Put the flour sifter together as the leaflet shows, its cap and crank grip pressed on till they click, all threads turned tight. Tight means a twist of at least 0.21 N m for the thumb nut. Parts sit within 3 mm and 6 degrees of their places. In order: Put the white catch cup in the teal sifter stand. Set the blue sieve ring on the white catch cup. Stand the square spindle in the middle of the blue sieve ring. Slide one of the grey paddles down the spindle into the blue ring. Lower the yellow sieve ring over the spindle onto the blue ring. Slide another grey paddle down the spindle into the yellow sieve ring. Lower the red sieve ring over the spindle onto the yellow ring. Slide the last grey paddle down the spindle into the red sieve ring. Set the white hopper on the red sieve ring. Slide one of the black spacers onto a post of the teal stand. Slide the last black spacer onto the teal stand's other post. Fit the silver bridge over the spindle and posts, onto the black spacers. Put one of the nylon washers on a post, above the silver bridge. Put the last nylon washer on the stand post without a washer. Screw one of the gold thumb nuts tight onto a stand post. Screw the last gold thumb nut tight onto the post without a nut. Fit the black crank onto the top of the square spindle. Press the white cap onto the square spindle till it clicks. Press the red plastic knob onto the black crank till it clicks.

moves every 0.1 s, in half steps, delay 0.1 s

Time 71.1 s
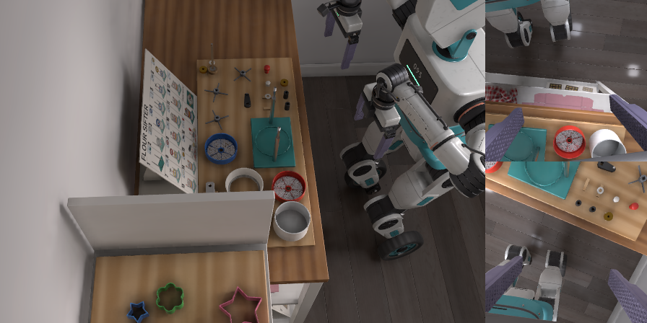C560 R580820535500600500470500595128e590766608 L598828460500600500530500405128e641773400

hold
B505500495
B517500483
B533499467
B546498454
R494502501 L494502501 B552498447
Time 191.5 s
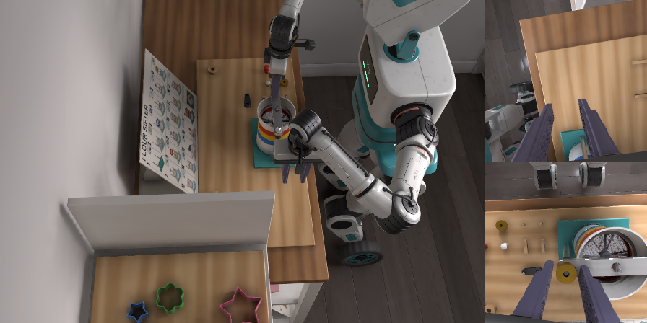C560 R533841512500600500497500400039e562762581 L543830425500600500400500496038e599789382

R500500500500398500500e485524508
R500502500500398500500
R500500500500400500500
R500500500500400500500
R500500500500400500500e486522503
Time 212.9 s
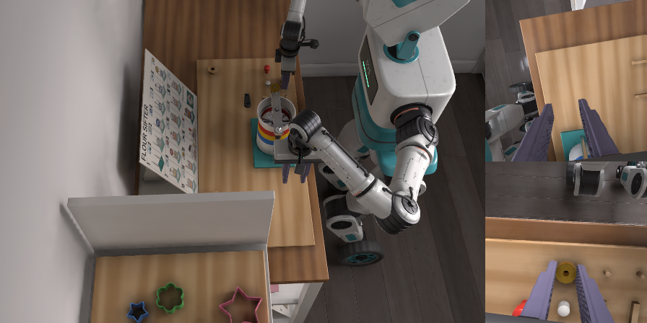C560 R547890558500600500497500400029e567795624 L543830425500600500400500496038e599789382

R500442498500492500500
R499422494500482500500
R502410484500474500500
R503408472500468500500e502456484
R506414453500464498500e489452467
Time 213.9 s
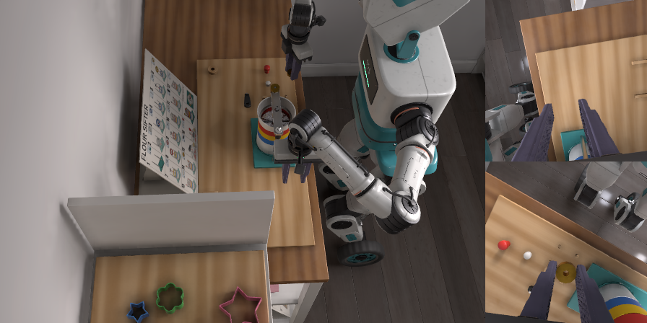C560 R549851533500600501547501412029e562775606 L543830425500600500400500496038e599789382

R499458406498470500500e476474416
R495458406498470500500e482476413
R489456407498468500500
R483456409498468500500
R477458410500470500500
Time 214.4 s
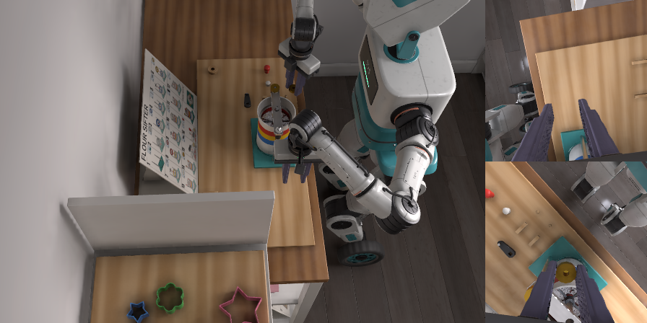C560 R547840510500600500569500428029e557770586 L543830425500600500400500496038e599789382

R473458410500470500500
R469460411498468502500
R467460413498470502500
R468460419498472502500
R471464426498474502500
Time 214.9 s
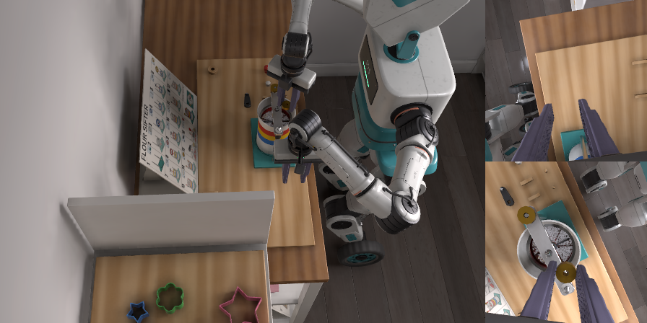C560 R540828485501600501587500451029e556771560 L543830425500600500400500496038e599789382

R477474446498482502500
R485484465498488502500
R492492485
R498496496
R498498500500500500500
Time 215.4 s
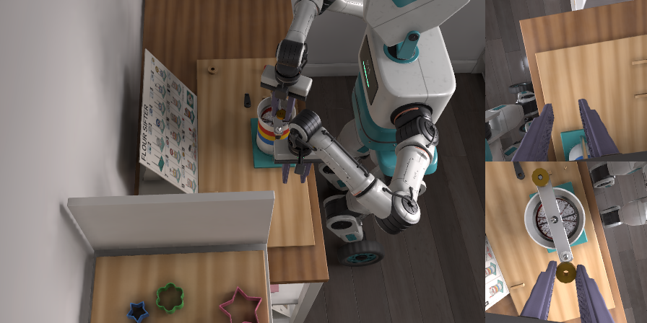C560 R536823474500600500593500463029e560772544 L543830425500600500400500496038e599789382

hold
hold
R500514500
R502528500
R502540500
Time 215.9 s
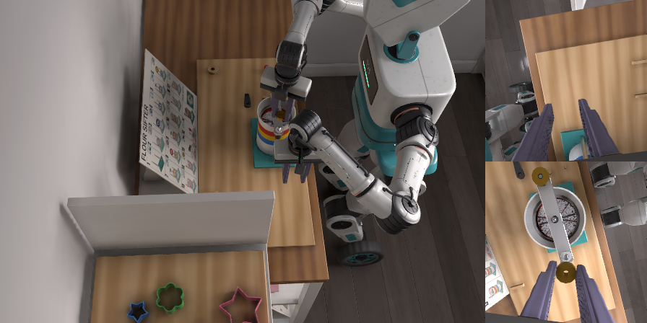C560 R535825474500600500593500463029e559773544 L543830425500600500400500496038e599789382

R500548500
R498548500
R500540500
R500528500
R500518500
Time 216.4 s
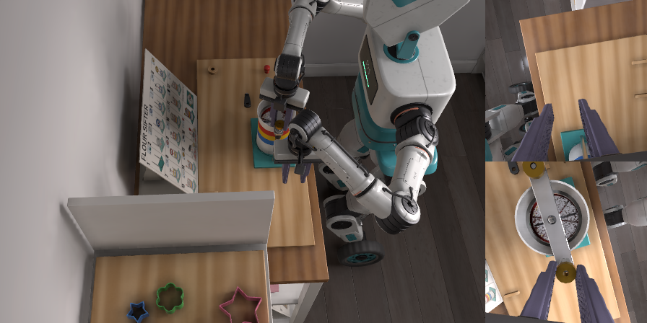C560 R536837474500600500593500463029e556777546 L543830425500600500400500496038e599789382

R500514500
R500512500
R500506500
hold
hold
R500502500500544500500e506488499
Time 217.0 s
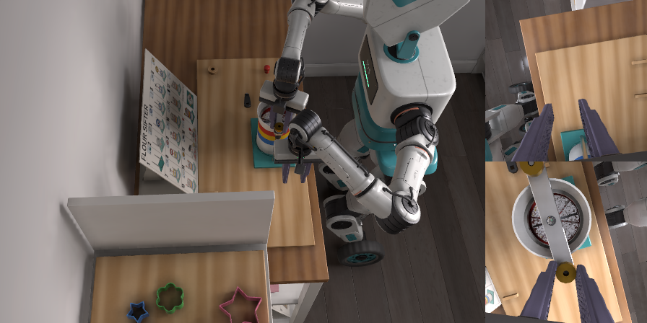C560 R535839474500600500593500463029e555778547 L543830425500600500400500496038e599789382

R500502500500588500500
R500502500500600500500
R500502500500600500500
R500502500500602500500
R500502500500602500500
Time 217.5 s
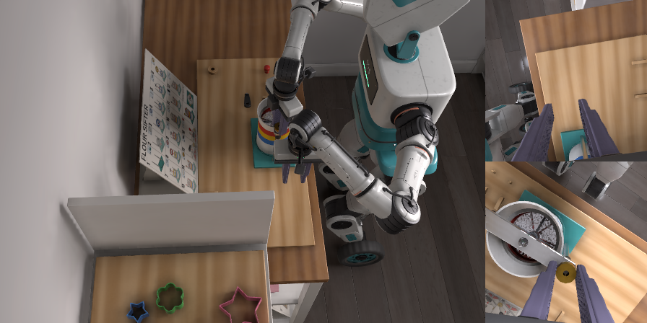C560 R536840474500600500537500407029e557775546 L543830425500600500400500496038e599789382

R500502500500602500500
R500502500500602500500
R500502500500602500500e518478494
R500502500500602500500
R500502500500602500500e508492497
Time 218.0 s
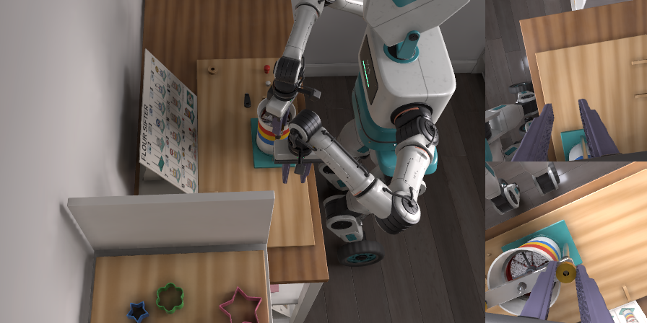C560 R535840474500600500444500417029e561770545 L543830425500600500400500496038e599789382

R500502500500602500500
R500502500500602500500e498500500
R500502500500594500510
R500502500500558500500
R500502500500520500500
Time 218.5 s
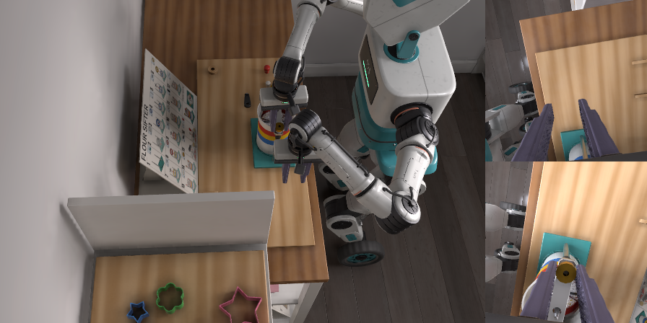C560 R535840474500600500400500494029e562768545 L543830425500600500400500496038e599789382

hold
hold
hold
hold
hold
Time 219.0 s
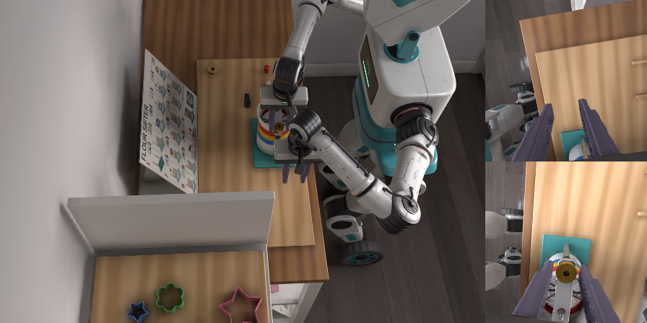C560 R536840474500600500400500498039e562768544 L543830425500600500400500496038e599789382

R500500500500492500500
R500500500500456500500
R500500500500416500500
R500498500500400500500
R498500500500396500500
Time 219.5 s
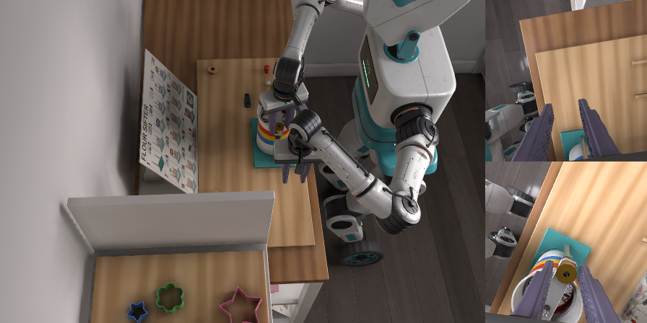C560 R536840474500600500410500456039e561769545 L543830425500600500400500496038e599789382

R500500500500396500500
R500500500500396500500
R500500502500396500500
R500500500500396500500
R500500500500396500500
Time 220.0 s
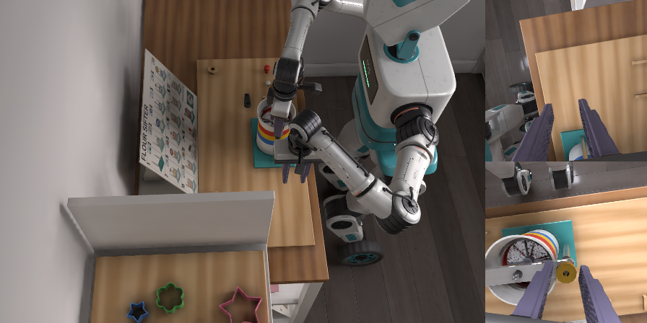C560 R535840474500600500498500400039e556776546 L543830425500600500400500496038e599789382

R500502498498396500500
R500500500498396500500
R500500500500396500500
R500500500500396500500
R500502500500396500500
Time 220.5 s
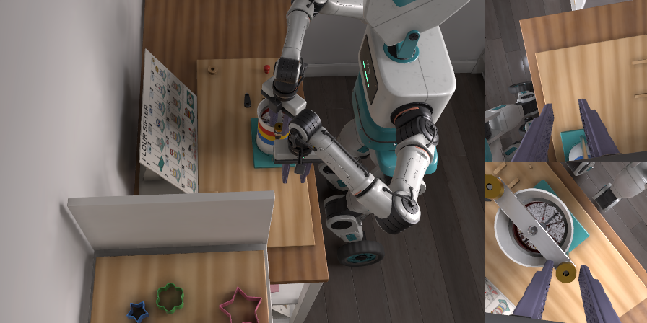C560 R535840474500600500577500436039e554780547 L543830425500600500400500496038e599789382

R500500500500396500500
R500500500500396500500
R500500500500396500500
R500500500500396500500
R500500500500396500500
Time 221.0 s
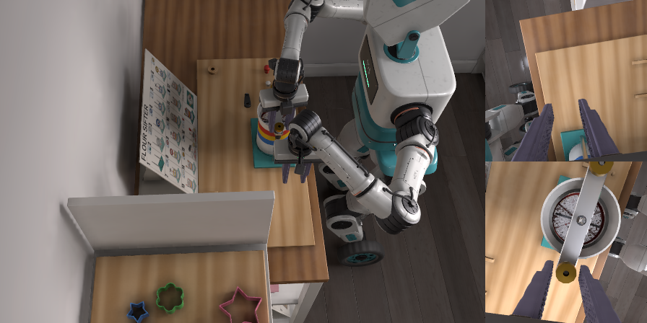C560 R535840474500600500595500530039e552784547 L543830425500600500400500496038e599789382

R500500500500396500500
R502500500500396500500
R500502500500396500500
R500500500500396500500
R500500500500396500461
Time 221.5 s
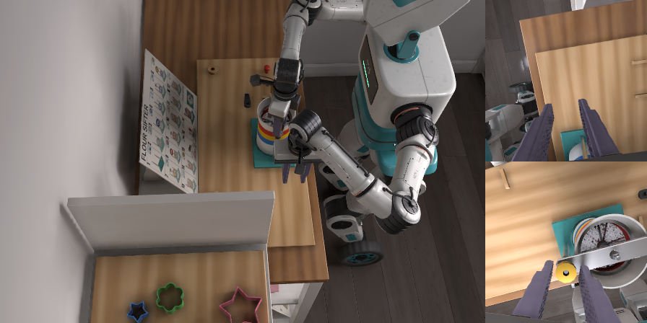C560 R535840474500600500526500597039e551787547 L543830425500600500400500496038e599789382

R500500500500396500500
R500500500500404502500
R500500500500440502500
hold
hold
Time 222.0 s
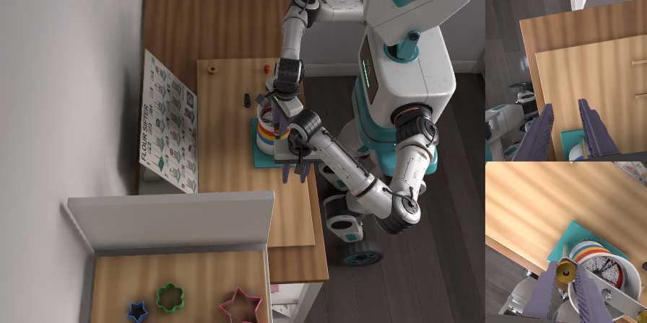C560 R536840474500600500452500588027e551789546 L543830425500600500400500496038e599789382

R500500500500500500500
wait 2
R500500500500544500500
R500500500500588500500
R500500500500604500500
R500500500500604500500
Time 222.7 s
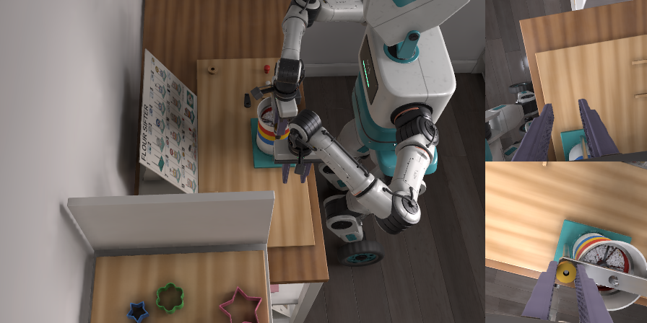C560 R536840474500600500493500600027e551789546 L543830425500600500400500496038e599789382

R500500500500604500500e506484501
R500500500500604500500
R500500500500604500500
R500500500500604500500
R500500500500604500500
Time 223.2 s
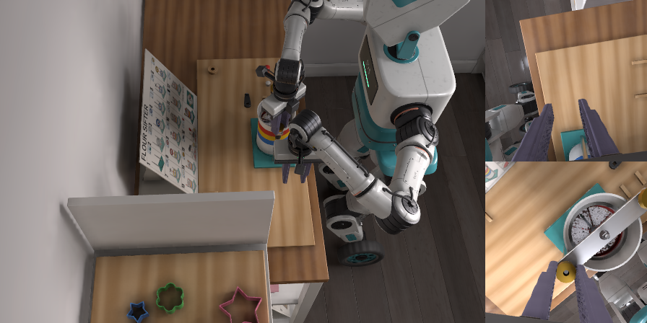C560 R535840474500600500580500560027e552785546 L543830425500600500400500496038e599789382

R500500500500604500500
R500500500500604500500
R500500502500606500500
R500500502500606500500
R500500502500604500500
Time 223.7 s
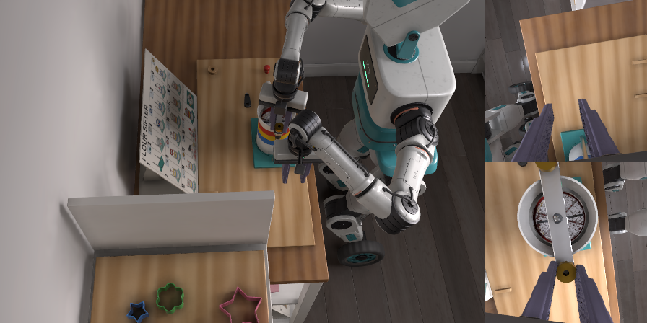C560 R535840474500600500590500456027e554782547 L543830425500600500400500496038e599789382

R502500500500604500500
R502500500500604500500
R502500500500604500500e510478501
R502500500500604500500
R502500500500604502500
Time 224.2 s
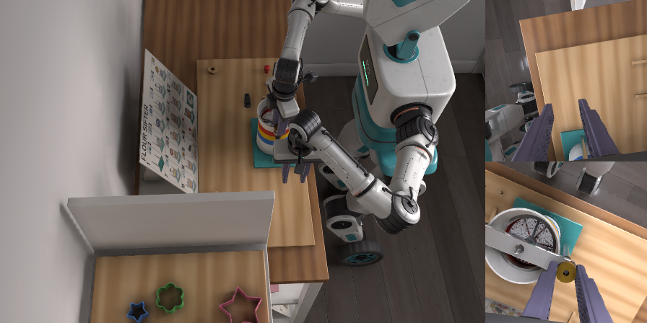C560 R535840474500600500521500402027e555778547 L543830425500600500400500496038e599789382

R502500500500604500500
R502500500500604500500
R502500500500604500500
R502500500500604500500
R502500500500604500500
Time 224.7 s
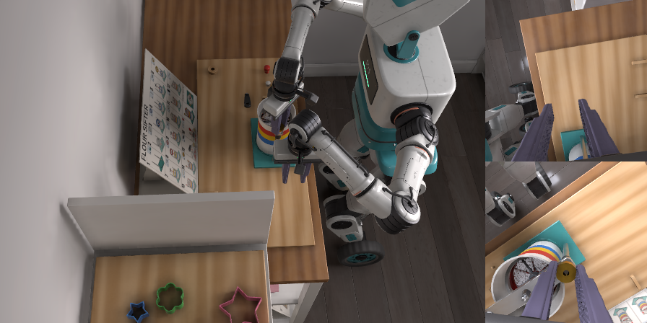C560 R535840474500600500430500429027e558773546 L543830425500600500400500496038e599789382

R502500498500604500500
R502500498500596500511
R500500498500560500500
hold
R500500498500502500500
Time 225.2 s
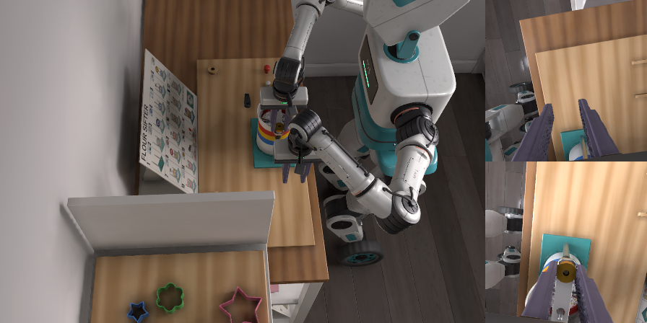C560 R535840475500600500400500498027e561769545 L543830425500600500400500496038e599789382

hold
hold
R500500502500492500500
R500500502500456500500
R500500500500416500500
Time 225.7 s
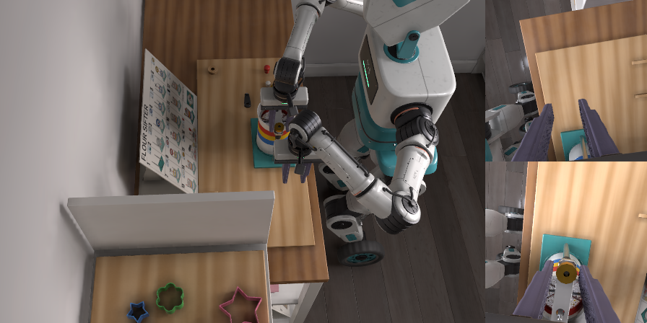C560 R536840474500600500400500491038e561769545 L543830425500600500400500496038e599789382

R498500500500398500500
R498500500500396500500
R500500500500396500500
R500500500500396500500
R500500500500396500500
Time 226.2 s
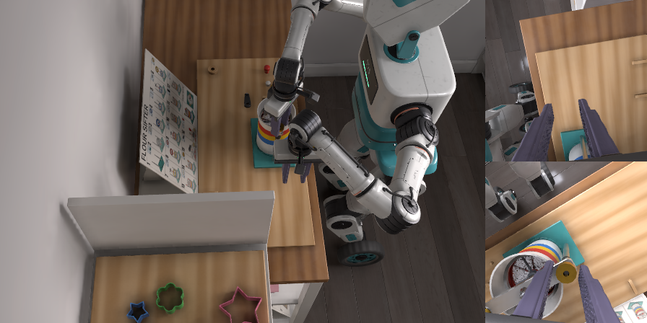C560 R536840474500600500451500413038e557774546 L543830425500600500400500496038e599789382

R500500500500396500500
R500500500500396500500
R500500500500396500500
R500500500500396500500
R500500500500396500500
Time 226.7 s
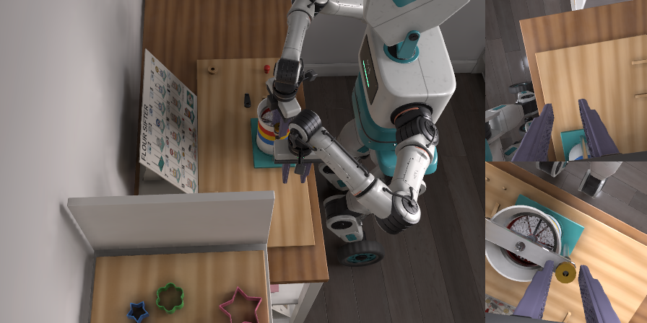C560 R536840474500600500547500411038e555779546 L543830425500600500400500496038e599789382

R500502500498396500500
R500500500500396500500
R500500500500396500500e498506498
R500500498500396500500
R500500500500396500500
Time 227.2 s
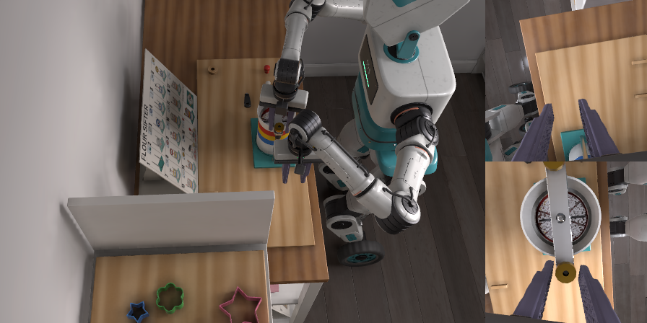C560 R535840474500600500600500491038e553782547 L543830425500600500400500496038e599789382

R500500500500396500500
R500500500500396500500
R500500500500396500500
R500502500500396500500
R500500500500396500500
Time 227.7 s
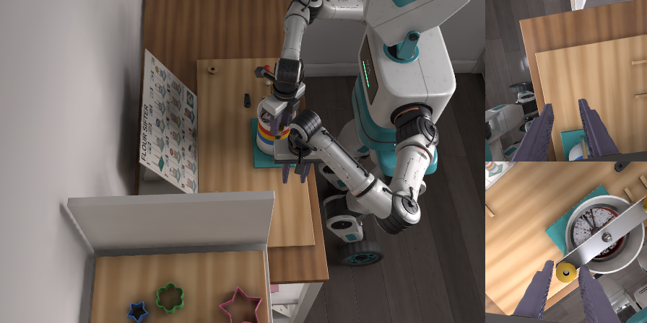C560 R535840474500600500553500585038e551787547 L543830425500600500400500496038e599789382

R500500500502396500500
R500500500502396500462
R500500500500396500500
R500500500500404500500
R500500500500440500500
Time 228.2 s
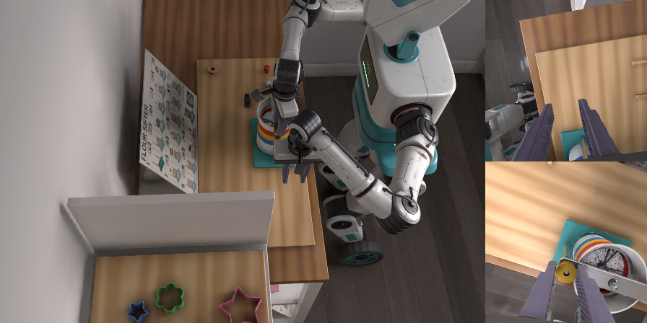C560 R535840474500600500468500595029e551789546 L543830425500600500400500496038e599789382

hold
hold
R500500500500500500500
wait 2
R500500500500544500500
R500500500500588500500
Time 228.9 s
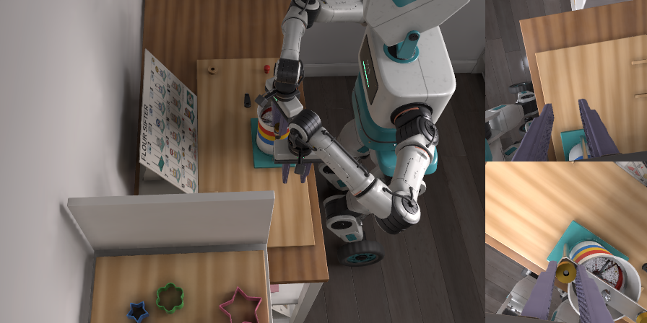C560 R535840474500600500456500590029e551789546 L543830425500600500400500496038e599789382

R500500500500604500500
R500500500500604500500
R500500500500604500500
R500500500500604500500
R500500500500604500500
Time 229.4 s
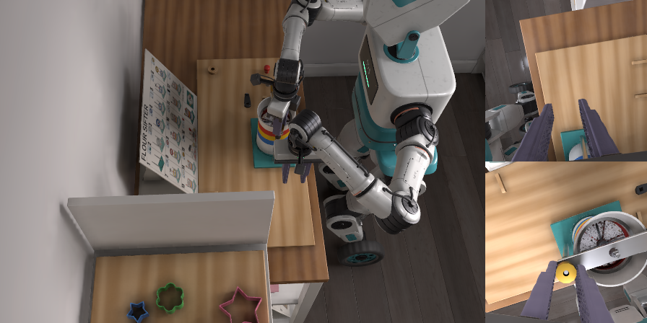C560 R535840474500600500550500587029e551787546 L543830425500600500400500496038e599789382

R500500500500604500500
R500500500500606500500e506482501
R500500500500606500500
R500500500500604500500
R500500500500604500500
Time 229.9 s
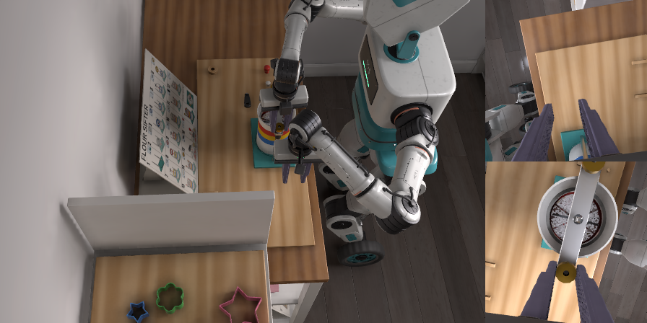C560 R535840474500600500600500504029e553784547 L543830425500600500400500496038e599789382

R500500500500604500500
R500500500500604500500
R500500500500604500500
R500500500500604500500
R500500500500604500500
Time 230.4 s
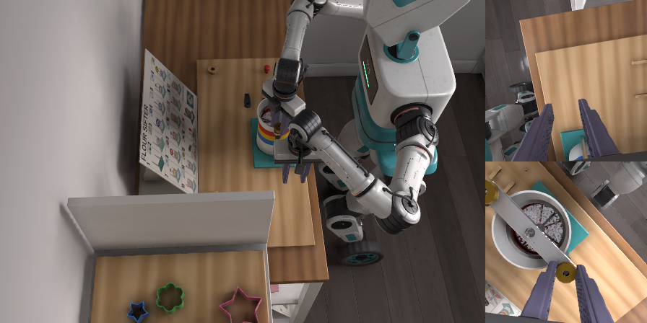C560 R535840474500600500558500418029e554780547 L543830425500600500400500496038e599789382

R500500500500604500500
R500500500500604500500
R500500500500604500500
R500500500500604500500e514478497
R500500500500604500500
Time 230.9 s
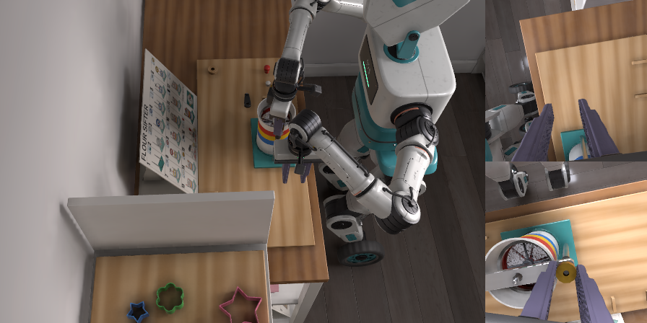C560 R535840474500600500463500407029e556776547 L543830425500600500400500496038e599789382

R500500500500604500500
R500500500500604500500
R500500500500604500500
R500500500500598500510
R500500500500560500500
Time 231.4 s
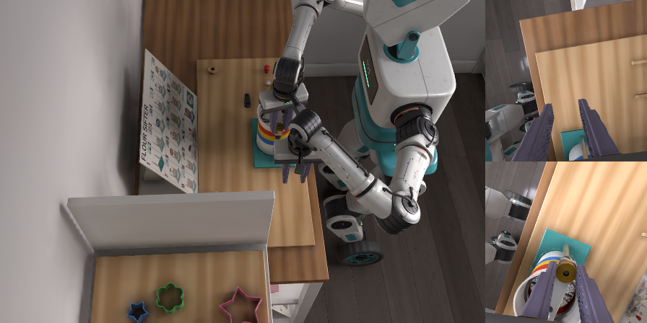C560 R535840474500600500402500480029e560771546 L543830425500600500400500496038e599789382

R500500500500520500500
R500500500
R500500500500492500500
R500500500500456500500
R500500500500416500500
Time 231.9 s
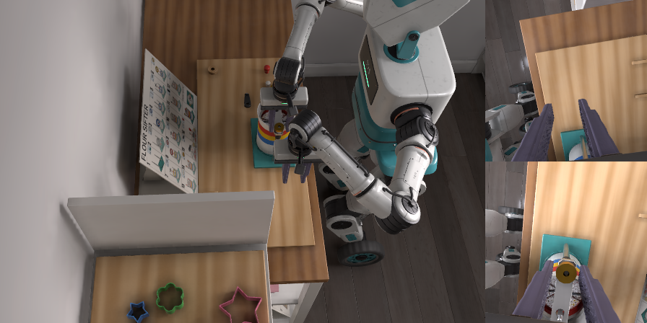C560 R536840474500600500400500491039e561769545 L543830425500600500400500496038e599789382

R500500500500398500500
R500500500500396500500
R500500500500396500500
R500500500500396500500
R500500500500396500500
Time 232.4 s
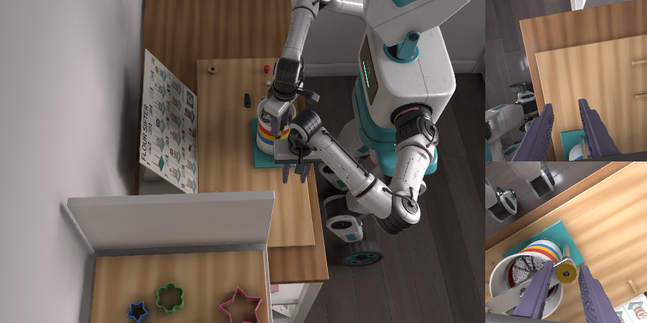C560 R536840474500600500451500413039e557774546 L543830425500600500400500496038e599789382

R500500500500396502500
R500500500500396500500
R500500500500396500500
R500502500500396500500
R500500500500396500500
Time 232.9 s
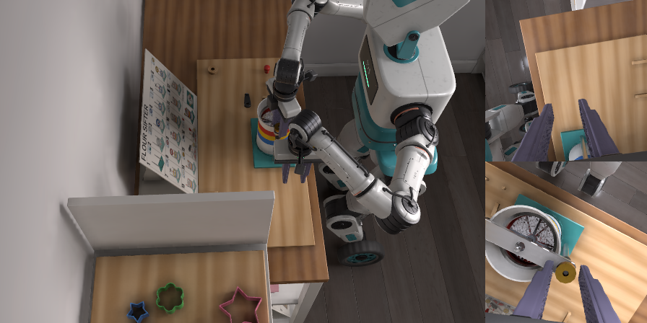C560 R536840474500600500555500416039e554780547 L543830425500600500400500496038e599789382

R500500500500396500500
R498500500500396500500
R500502500500396500500
R500500500500396500500
R500500500500396500500
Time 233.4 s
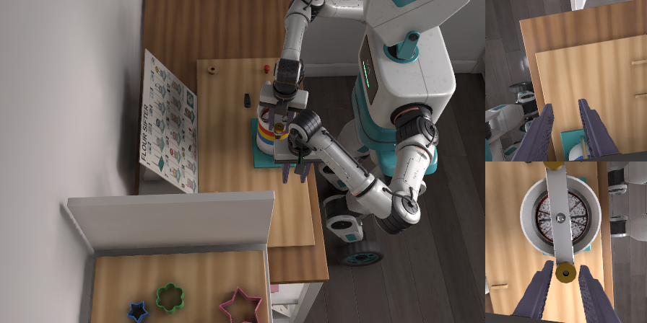C560 R535840474500600500600500491039e553783547 L543830425500600500400500496038e599789382

R500500500500396500500
R500500500500396500500
R500500500500396500500
R500500500502396500500
R502500500502396500500
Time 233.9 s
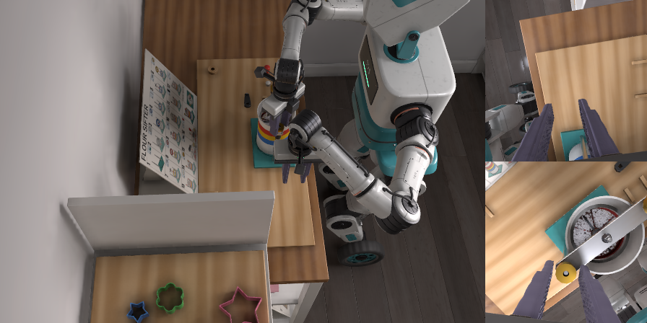C560 R535840475500600500561500579039e551787547 L543830425500600500400500496038e599789382

R502502500500396500500
R500500500500396500462
R498500500500396500500
R500500500500404500500
R500500500500440500500
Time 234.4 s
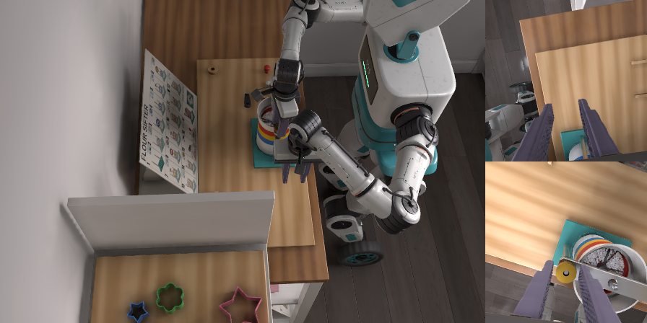C560 R536841474500600500468500595038e551790546 L543830425500600500400500496038e599789382

hold
hold
R500500500500500500500
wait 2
R500500500500544500500e508470503
R500500500500588500500
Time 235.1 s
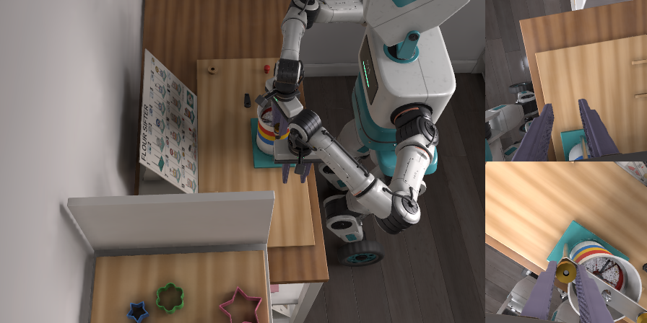C560 R536840474500600500464500593029e551788547 L543830425500600500400500496038e599789382

R500500500500604500500
R500500500500604500500
R500500500500604500500
R500500500500604500500
R500500500500604500500
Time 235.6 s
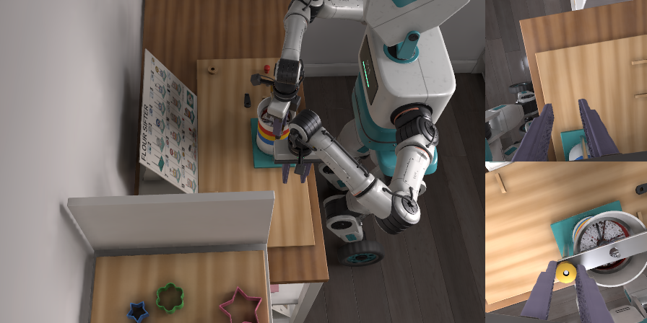C560 R536841474500600500550500587029e552784547 L543830425500600500400500496038e599789382

R500500500500604500500e508480499
R500500500500604500500
R500500500500606500500
R500500500500606500500
R500500500500604500500
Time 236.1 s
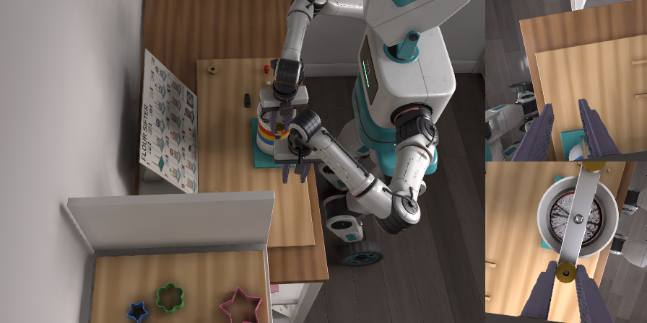C560 R535841474500600500600500504029e554780547 L543830425500600500400500496038e599789382

R500500502500604500500
R500500502500604500500
R502500500500604500500
R502500500500604500500
R502500500500604500500
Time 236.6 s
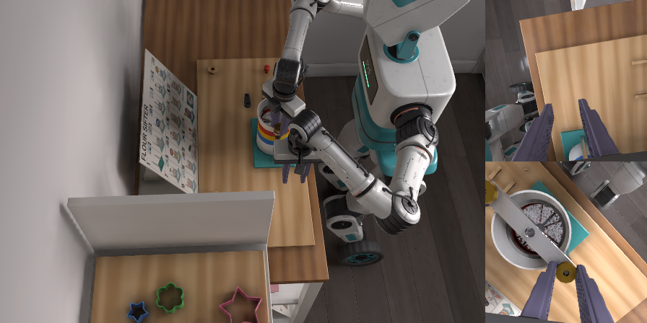C560 R535841474500600500558500418029e556776547 L543830425500600500400500496038e599789382

R502500500500604500500
R502500500500604500500
R502500500500604500500
R502500500500604500500
R502500500500604500500
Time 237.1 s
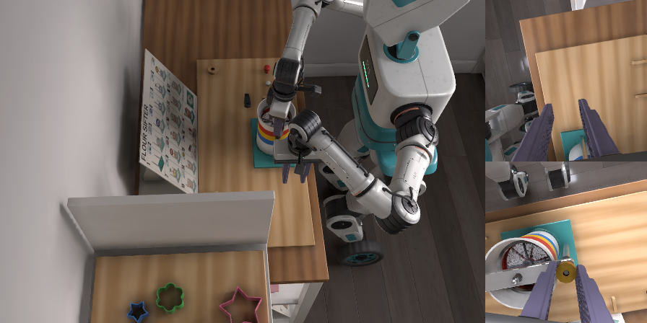C560 R535841474500600500463500407029e559772546 L543830425500600500400500496038e599789382

R502500500500604500500
R502500500500604500500
R502500498500604500500e506494497
R502500498500596500510e498502500
R500500498500560500500
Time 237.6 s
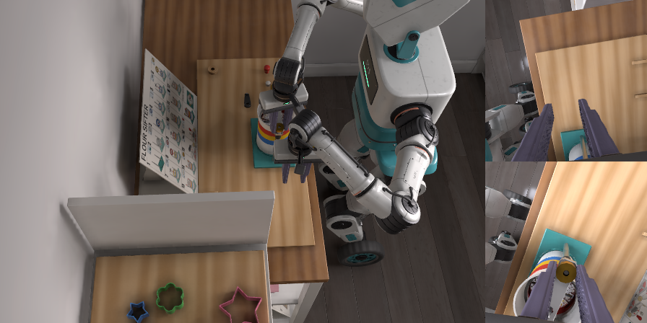C560 R535841475500600500402500480029e562768544 L543830425500600500400500496038e599789382

hold
hold
hold
hold
R500498502500492500500
